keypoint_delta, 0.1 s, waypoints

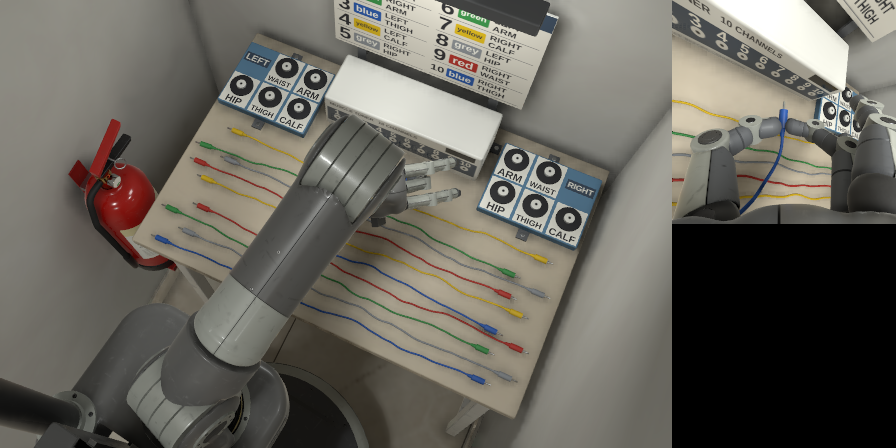R 106 1362 621, 50 71 49, 86 -47 -20, 4, tips 0 -16 159, 30 94 176, 0 11 161, -30 94 176. Base. Camera 1470, -3 93 36, 100 3 0

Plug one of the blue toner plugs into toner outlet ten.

R541520495521486500512489498t500516489i500500500m500475482r500500500 B500500500
